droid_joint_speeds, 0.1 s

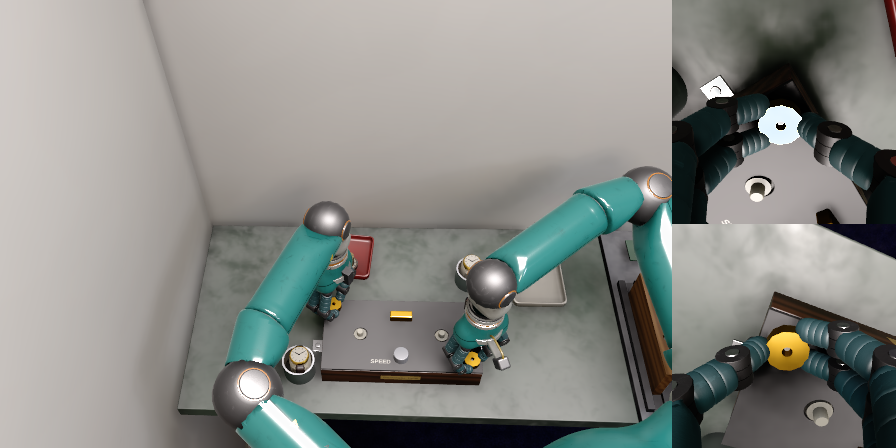R joints 138 51 -78 120 111 -87 15, 375 -19 869, -1 0 -100, 10 99 0, 16, tips 0 -17 144, 12 16 146, -12 17 147. L joints 138 59 -93 83 -69 88 -11, 586 142 869, -1 0 -100, 46 -89 0, 15, tips 0 16 144, 12 -17 146, -12 -15 146. Torso joints 292. Base. Camera -27 391 1963, 56 -24 -79, -45 -89 -4

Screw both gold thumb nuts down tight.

[0.25, 0.02, -0.33, 0.01, 0.08, 0.28, 2.15, 0.99, 0.000, 0.000, 0.000, 0.000, 0.000, 0.000, 0.000, 0.009, 0.005, -0.17, 0.03, 0.23, 0.04, -0.13, 0.09, -2.21, 1.00, 0.000, 0.000, 0.000, 0.000, 0.000, 0.000, 0.000, 0.000, 0.000, 0.007, 0.000, 0.000, 0.00]
